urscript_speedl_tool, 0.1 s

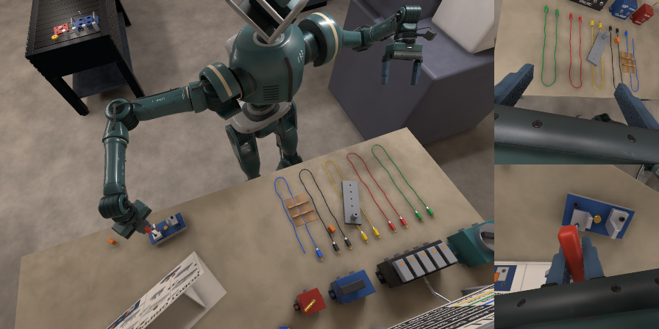R -415 877 264, 1 100 0, 55 0 83, 16. L 487 704 718, -5 68 -73, -96 -23 -14, 110. Base. Camera 1025, -6 87 50, 100 7 0

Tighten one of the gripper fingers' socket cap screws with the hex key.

speedl(in_tool([0.000, -0.007, 0.002, -0.02, 0.00, -2.11]), a=5) # right
rq_move(255) # right
speedl(in_tool([0.000, 0.000, 0.000, 0.00, 0.00, 0.00]), a=5) # left
rq_move(0) # left
set_base([0.000, 0.000, 0.00])
